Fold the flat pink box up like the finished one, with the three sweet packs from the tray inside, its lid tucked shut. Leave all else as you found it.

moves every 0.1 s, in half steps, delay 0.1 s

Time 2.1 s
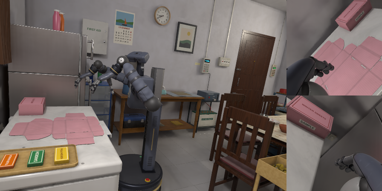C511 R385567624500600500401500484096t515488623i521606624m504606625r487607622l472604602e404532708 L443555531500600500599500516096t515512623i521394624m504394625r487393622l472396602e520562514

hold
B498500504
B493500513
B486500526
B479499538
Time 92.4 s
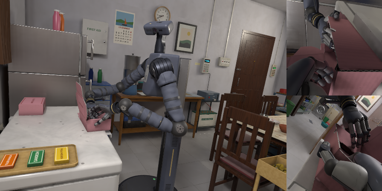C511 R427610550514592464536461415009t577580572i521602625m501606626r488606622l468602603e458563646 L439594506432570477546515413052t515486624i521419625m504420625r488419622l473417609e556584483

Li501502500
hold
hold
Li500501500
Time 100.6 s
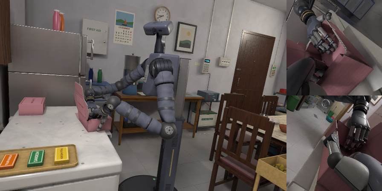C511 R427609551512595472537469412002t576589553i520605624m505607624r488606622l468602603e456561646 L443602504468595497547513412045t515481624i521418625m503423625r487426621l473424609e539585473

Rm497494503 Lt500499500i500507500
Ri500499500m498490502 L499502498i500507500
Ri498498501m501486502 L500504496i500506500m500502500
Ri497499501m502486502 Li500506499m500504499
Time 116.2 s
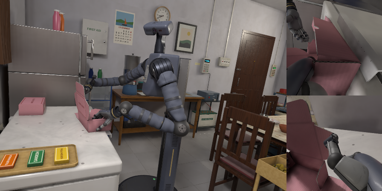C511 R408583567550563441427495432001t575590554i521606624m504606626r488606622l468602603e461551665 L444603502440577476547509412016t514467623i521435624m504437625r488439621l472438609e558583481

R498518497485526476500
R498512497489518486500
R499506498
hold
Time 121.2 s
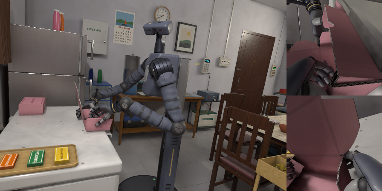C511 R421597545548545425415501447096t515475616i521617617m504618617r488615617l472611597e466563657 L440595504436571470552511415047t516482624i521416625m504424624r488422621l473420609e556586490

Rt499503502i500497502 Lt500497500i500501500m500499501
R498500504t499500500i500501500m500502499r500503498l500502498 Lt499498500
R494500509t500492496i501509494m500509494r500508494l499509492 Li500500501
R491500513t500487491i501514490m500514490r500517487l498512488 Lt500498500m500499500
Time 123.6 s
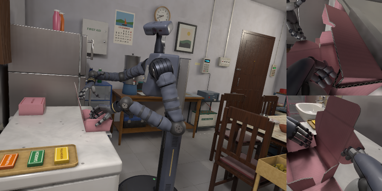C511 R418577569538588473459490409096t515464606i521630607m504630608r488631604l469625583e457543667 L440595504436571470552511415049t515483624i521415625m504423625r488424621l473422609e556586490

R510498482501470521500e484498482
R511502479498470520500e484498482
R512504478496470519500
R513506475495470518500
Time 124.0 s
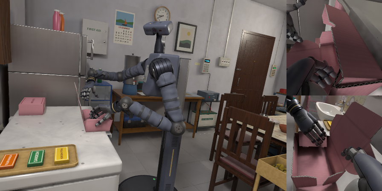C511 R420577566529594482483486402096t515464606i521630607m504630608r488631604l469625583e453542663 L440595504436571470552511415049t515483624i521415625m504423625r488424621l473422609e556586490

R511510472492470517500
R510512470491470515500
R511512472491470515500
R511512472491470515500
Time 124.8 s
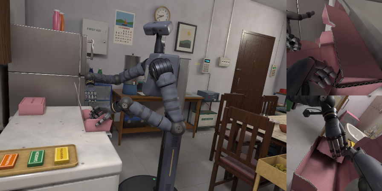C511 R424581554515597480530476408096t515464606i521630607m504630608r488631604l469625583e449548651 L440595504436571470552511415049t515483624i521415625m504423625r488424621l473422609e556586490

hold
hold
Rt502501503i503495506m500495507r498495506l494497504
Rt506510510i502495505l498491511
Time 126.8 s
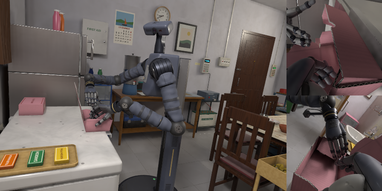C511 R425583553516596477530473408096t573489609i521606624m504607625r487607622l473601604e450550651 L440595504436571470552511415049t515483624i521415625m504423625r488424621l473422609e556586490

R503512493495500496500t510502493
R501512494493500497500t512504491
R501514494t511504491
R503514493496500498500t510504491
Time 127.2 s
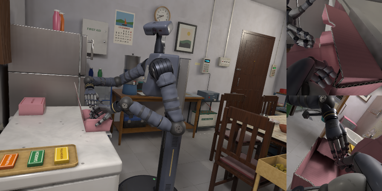C511 R425586552519594473529468410096t588492599i521606624m504607625r487607622l473601604e451553650 L440595504436571470552511415049t515483624i521415625m504423625r488424621l473422609e556586490

R503514493495500496500t510504490
R504512495495500496500t509503491
R504512495495498496500t508504491
R503514493495498496500t509505488
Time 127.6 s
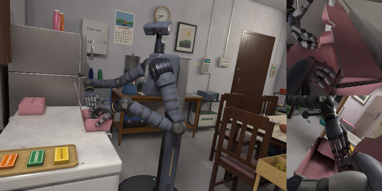C511 R426589550521593470528465411094t601497587i521606624m504607625r487607622l473601604e452555648 L440595504436571470552511415049t515483624i521415625m504423625r488424621l473422609e556586490

R503514493496500498500t509506487
R503512493496500498500t508506487
R501512494495500496500t505504492
R501514494495500496500
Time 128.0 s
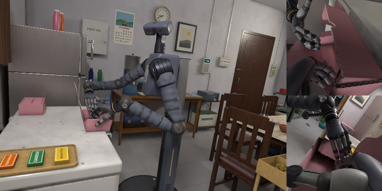C511 R427592549524591467528461412087t612504572i521606624m504607625r487607622l473602604e453558647 L440595504436571470552511415049t515483624i521415625m504423625r488424621l473422609e556586490

R504514495496500498500
R502508496
R499502498499500498500
hold
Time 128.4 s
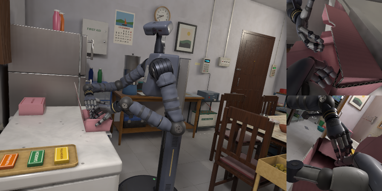C511 R427594548526590465527458413086t615506568i521606624m504607625r487607622l471604602e454560646 L440595504436571470552511415049t515483624i521415625m504423625r488424621l473422609e556586490

hold
R502520499498500501500e502502499
R502540499496500500500
R499548498494500499500
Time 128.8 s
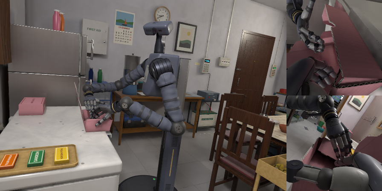C511 R427596547526589464527457414085t615506568i521606624m504607625r487607622l471604602e455560645 L440594504436571470552511415049t515483624i521415625m504423625r488424621l473422609e556586490

R499546498496500498500
R500538500
R504528502l501501500
R509518504
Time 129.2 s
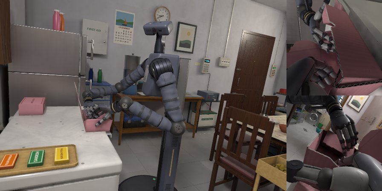C511 R427606547527588461526454415085t615506568i521606624m504607625r487607622l471604602e457564642 L440595504436571470552511415049t515483624i521415625m504423625r488424621l473422609e556586490

R516518507l498500500
R517518508l496498502
R517518508l497495503
Rl497494503
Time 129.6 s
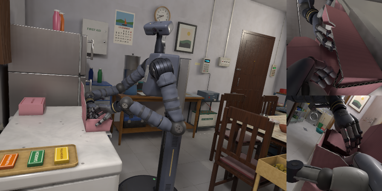C511 R430608548526588461527454415085t615506568i521606624m504607625r487607622l469604602e459565644 L440594504436571470552511415049t515483624i521415625m504423625r488424621l473422609e556586490

R502512503l498496502
Rl498503499
Rl499510495
Rl502511494
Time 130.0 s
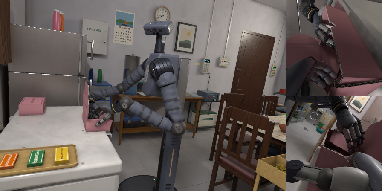C511 R431608548525588461528455415085t615506568i521606624m504607625r487607622l466597606e460566645 L440594504436571470552511415049t515483624i521415625m504423625r488424621l473422609e556586490

R500512504507500496500l503512492 L494500499500508500500
R500514507513502499500l505507495 L492500498500518500500
R500514507516502499500l504501500 L491500496500522500500
R500514507515500498500l503496503 L491500496500522500500
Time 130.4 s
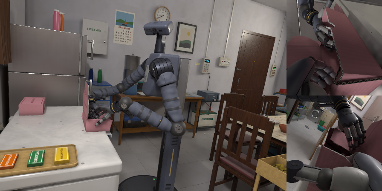C511 R431608549524590464528458413085t615506568i521606624m504607625r487607622l469612597e459565646 L440594505434571474547511412049t516483624i521415625m504423625r488424621l473422609e554585484

R498514508515500498500 L492500498
R499516510513500499500l502499501 L496502500500504500500
R498514508510500496500 L497502502
Rm500497500 Lt499498500
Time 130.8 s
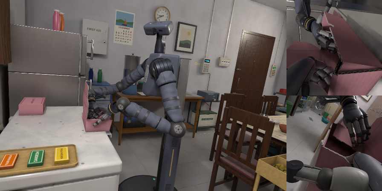C511 R430609550520594472529467410086t615506568i521606624m504608625r487607622l470608600e457562646 L439594504432570480538511408050t516484625i521416625m504423625r488424621l473422609e552583476

Rm500494501
Rm500491501
Rm501489501
Rt498509503m501488501
R500516504t496516505m500487502l503500500
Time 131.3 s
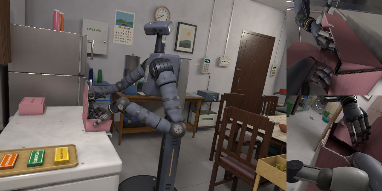C511 R430609551521594473529468410085t615506568i521606624m504607624r487607622l470607600e457562646 L439594504432571481537511408050t515484625i521416625m504423625r488424621l473422609e552584476

Rt492527510m500487503
Rt488531511m499489503l504500500
Rt483532508m499490503
Rt480531505
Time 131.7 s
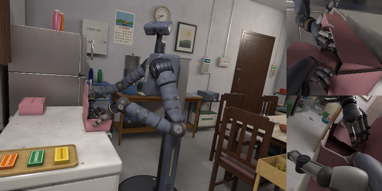C511 R430608551521594472528467410053t605538579i521606624m504606626r487607622l471607600e457562646 L439594504432571480537511408050t515484625i521416625m504423625r488424621l473422609e552584476

Rt478529502m498491502
Rt477525500
Rt476522497m498491501
Rt473520496m499491500l504501500
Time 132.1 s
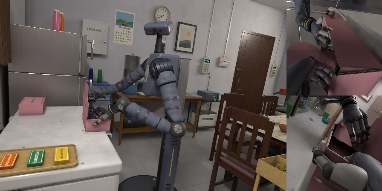C511 R430609551521594472529466410021t581570582i521606624m503607626r487607622l471605601e457562646 L439594504432571480537511408051t515485625i521416625m504423625r488424621l473422609e552584476

Rt473517495m500491500l504500500
Rt497502500m503499500l500499500
Rt502499500m506498501
Rt504497499m507497501
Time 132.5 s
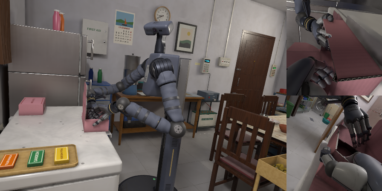C511 R430609551521594472529467410012t570580581i521606624m503607625r487607622l471604602e457563646 L439594504432570480537511408052t514486625i521416625m504423625r488424621l473422609e552584476

Rt504496498m506496502
Rt505494498m503495502
Rt504494499m498494502
hold
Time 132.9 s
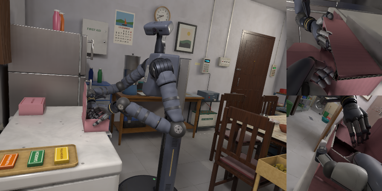C511 R430609551520594472528467410019t578573579i521606624m509608625r487607622l471604601e457562647 L439594504432571481537511408052t514486625i521415625m504423625r488424621l473422609e552584476

hold
hold
hold
Rt494507501m495498499
Rt486512499m492497499
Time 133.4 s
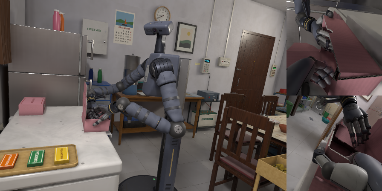C511 R430609551521594472529467410022t580570579i521606624m507607625r487607622l471604601e457562646 L439594504432571481537511408051t514485625i521415625m504423625r488424621l473422609e552584476

Rm491496499
Rt492507498m493495500
Rt498503498m497493502l499499501
Rt500502498m501492504
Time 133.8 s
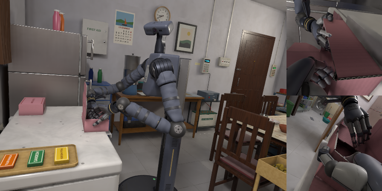C511 R431609551521594473529467410013t571579579i521606624m500608624r487607622l471604601e457562646 L439594504432570481537511408051t514485625i521415625m504423625r488424621l473422609e552584476

Rm505493504l498499500
hold
hold
hold
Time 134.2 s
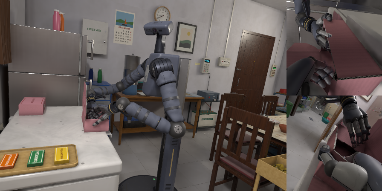C511 R430609551521594472529467410013t573579577i521606624m502607626r487607622l469603602e457562646 L439594504432571481537511408051t514485625i521415625m504423625r488424621l473422609e552584476

L495512492504504488500t502493499i500502500m500501500
L494520483510508475500t502481497i500508500m500504499
L494518480512508471500t503469492i500516498m501508498
L498516485511506469500t504464488i500521497m501510498
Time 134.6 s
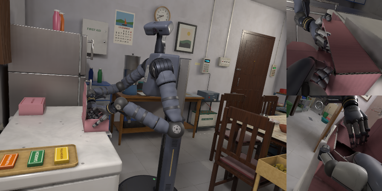C511 R430609551521594472528467410013t573579577i521606624m504608626r487607622l469603602e457562646 L439597503438577485535511407044t514480624i521417625m504424625r488424621l473422609e548583471

L501514490511504469500t504471489
L501514497511502469500t506472489i500515496m500510498r500506500l500506500e463500486
Rm500499499 L500514500511504469500i500512496m500509498r500509500l500508500e460500490
Rm499498498 L500514500512504471500t506482494i500511497m500508499r500509500l500508500
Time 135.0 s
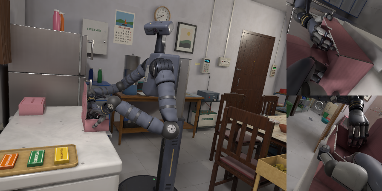C511 R430609551521594472528466410013t573579577i521606624m505607626r487607622l469603602e457562647 L440599499456590493535510407008t513458618i521436623m505435623r488425621l473424609e539581464

Rm498498498 L502516496510502482500t506483494i500511497m500508499r500506500l500506500
Rm498497499 L504518495t506482493i500512496m500509497r500504500l500505500
R501514502m498496501 L503518498502500496500i499515495m500512496r500504500l500504500
Rm499496503 Li499516494m500514495r500506498
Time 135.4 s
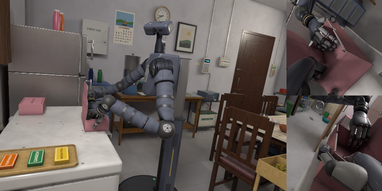C511 R430609551521594473529467410012t573579577i521606624m503607623r487607622l469603602e457562646 L440600499467594500535512407003t513454619i521436623m504436624r488434622l473433609e535580462

Lr500506498l500503499
Rm502499502 Lt507482492m501513495
Rm503498502
Rm504498502
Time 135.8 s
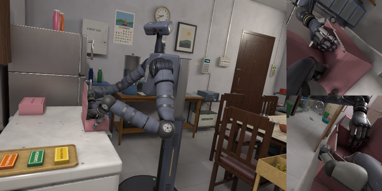C511 R430609551521594472529467410012t572580577i521606624m503607625r487607622l469603602e457562646 L440600499468595501535513407003t512455619i520437623m503437624r487436621l472434609e535581462

Rm503496502 L502518496
Rm502494501
Rt498501501m501492501 Lt507483493i500515495m501514494
hold
hold
